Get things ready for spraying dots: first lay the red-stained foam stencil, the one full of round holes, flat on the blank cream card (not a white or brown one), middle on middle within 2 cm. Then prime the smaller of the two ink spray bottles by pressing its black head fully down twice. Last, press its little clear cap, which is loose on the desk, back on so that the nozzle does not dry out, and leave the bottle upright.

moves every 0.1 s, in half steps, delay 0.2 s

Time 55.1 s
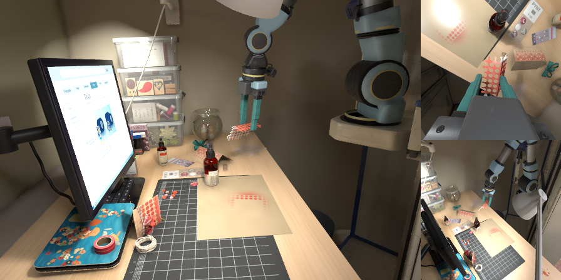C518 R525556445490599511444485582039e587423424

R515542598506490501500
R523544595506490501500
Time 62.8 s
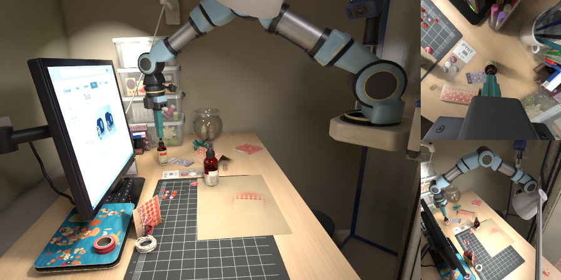C518 R450569471500600500430500571000e527465447

R506542498
R506546498
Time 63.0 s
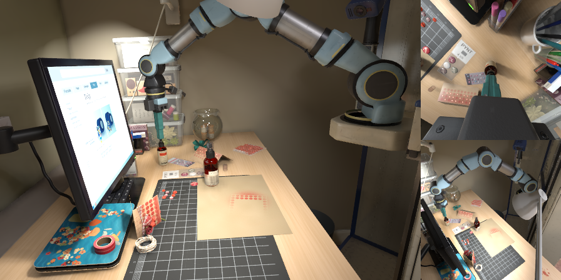C518 R450570471500600500430499571000e526466447

R508548497
hold
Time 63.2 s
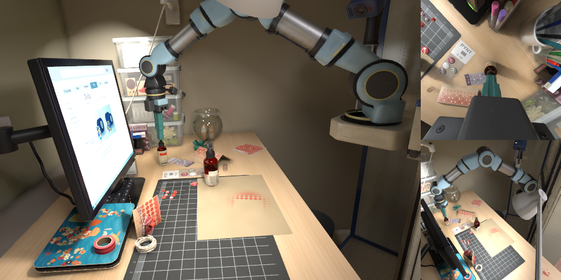C518 R450570471499600500430499571000e526466447

hold
R506528498
R503508498
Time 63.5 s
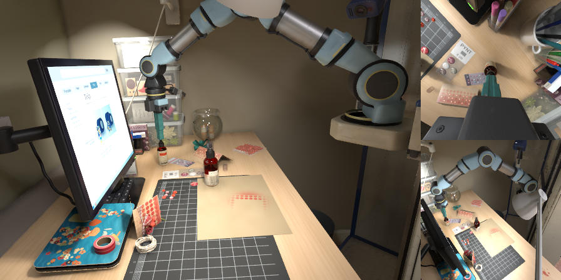C518 R450570471499600501430499571000e526466447

R502494499
R500490500
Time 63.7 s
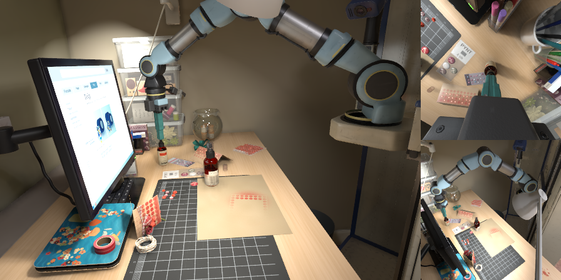C518 R450570471499600500430499571000e527466447

R500496500
R503508501
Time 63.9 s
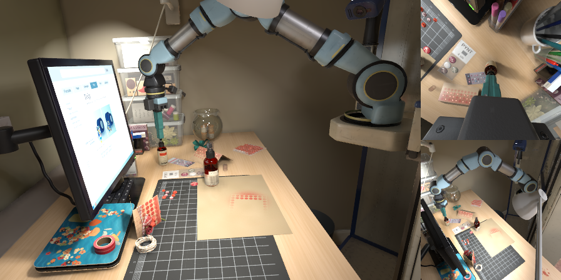C518 R450569471500600500430500571000e527466447

R504526499
R506538498
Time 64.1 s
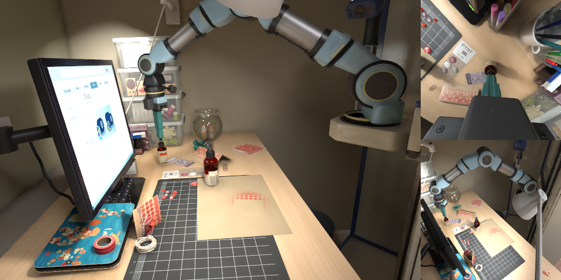C518 R450569471500600500430500571000e527466447

R508546497
R508550497
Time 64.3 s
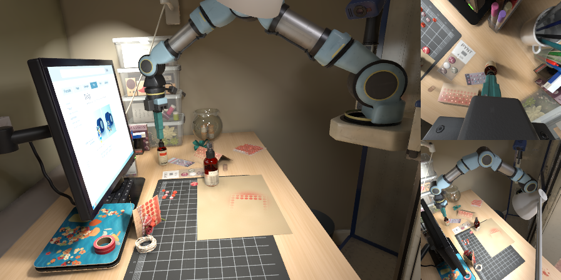C518 R450570471499600500430499571000e526466447

R508552497
hold
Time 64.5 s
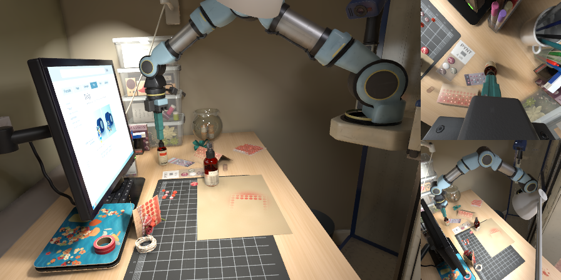C518 R450570471499600501430499571000e526466447

hold
R506532498
R504512499
R504496499
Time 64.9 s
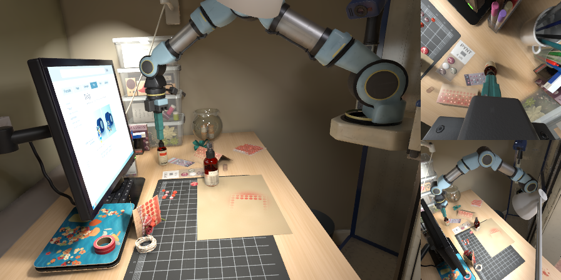C518 R450570471498600501430498571000e526466447

R506486498
R526478492
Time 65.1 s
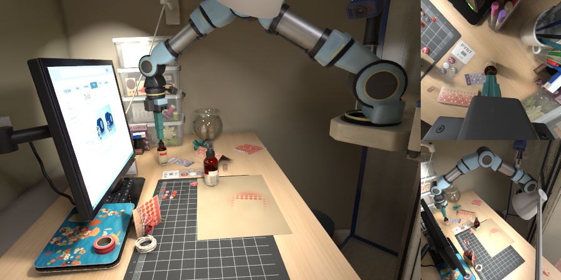C518 R450570471499600500430499571000e527466447

R552476484
R575490476
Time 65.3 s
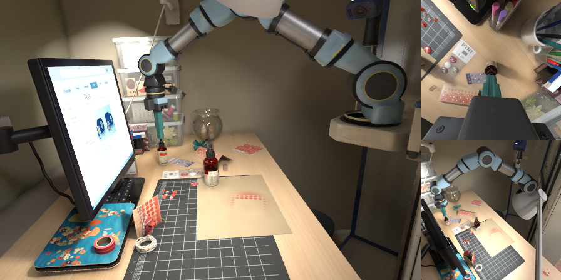C518 R450569471500600500430500571000e527465447

R588504473
R594512471
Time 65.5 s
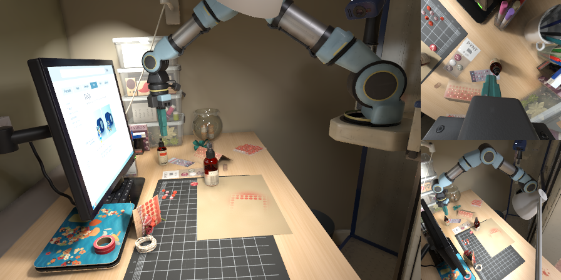C518 R456566469500600500430500571000e531460446

R593518470
R591524471
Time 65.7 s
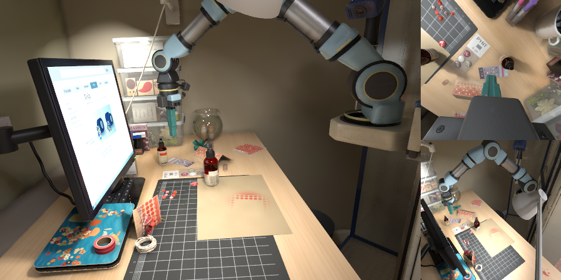C518 R465567466500600500430500571000e536454444

R589526472
R580526476
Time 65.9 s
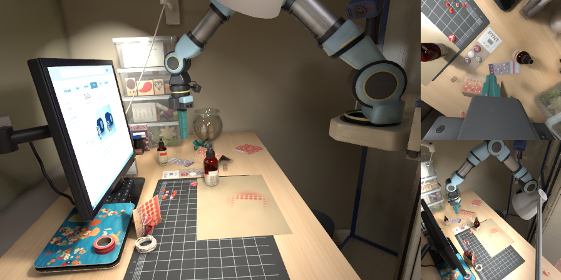C518 R475569463500600500430500571000e541448443

R567524477
R548520485
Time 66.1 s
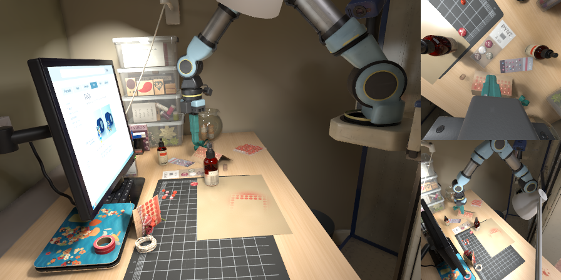C518 R484572460500600500430500571000e545445442

R528512491
R514504496
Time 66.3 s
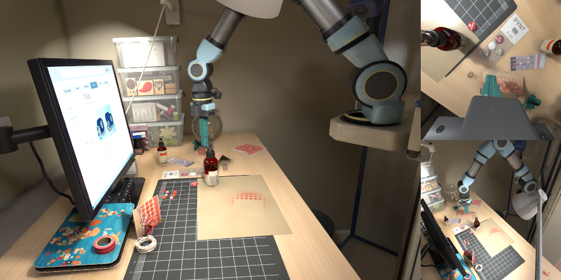C518 R492575458500600500430500571000e547443441

hold
hold
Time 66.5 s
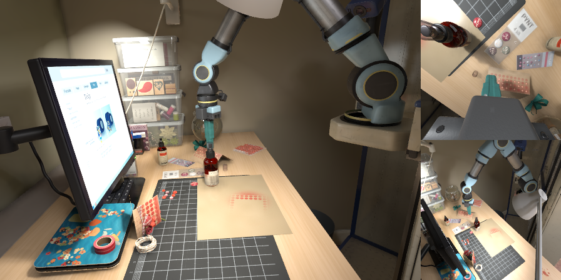C518 R495576457500600500430500571000e548442441

hold
hold
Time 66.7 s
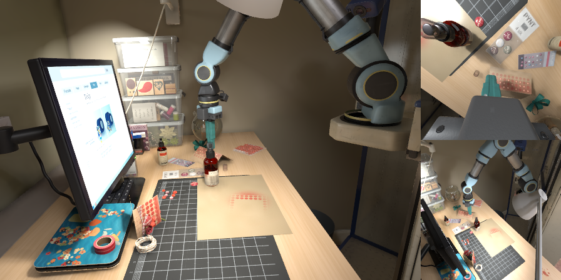C518 R495576456500600500430500571000e548442440

hold
R500502500
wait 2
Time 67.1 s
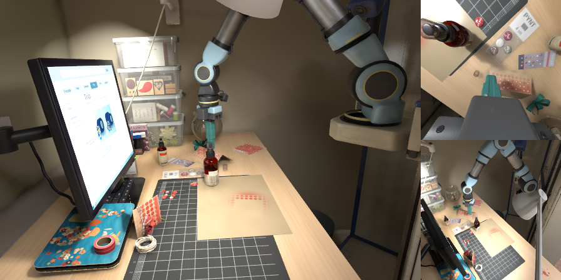C518 R495577456500600500430500571000e548442441

hold
R509502496498500501530
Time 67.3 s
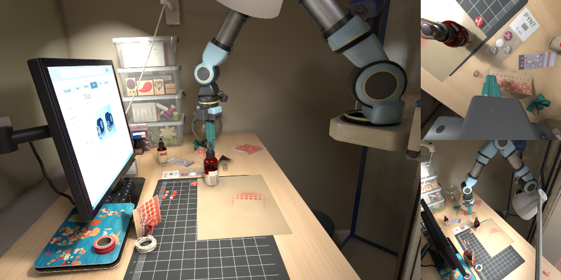C518 R495577456500600500430500571000e548442441

R520510494
R537520487
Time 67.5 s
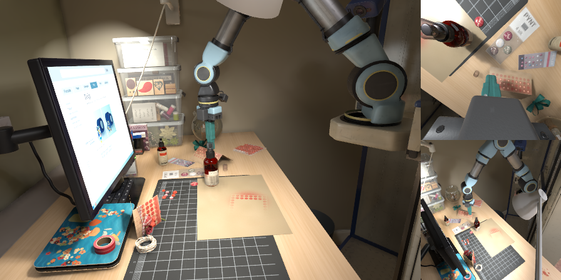C518 R495577456500600500430500571000e548442441

R547530481
R544540483
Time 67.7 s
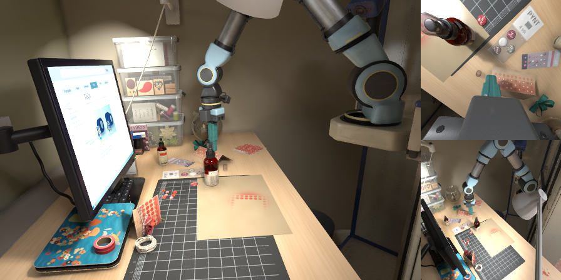C518 R498579456500600500430500572000e548442441

R531546489
R517544493
